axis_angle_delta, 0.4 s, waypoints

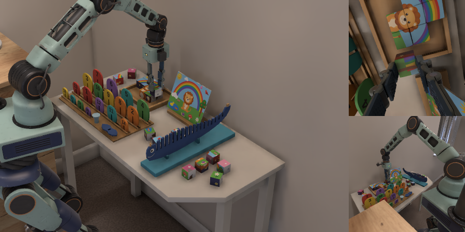R 579 192 104, -2 -1 -100, 98 21 -2, 35. Base. Camera -292 -1671 1312, 38 74 -55, 89 -45 1

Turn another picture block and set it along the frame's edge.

position: 0.1 0.1 -0.6; rotation: 0.42 -0.28 0.87 1.2; gripper: 2.6
base: 0.0 0.0 0.0
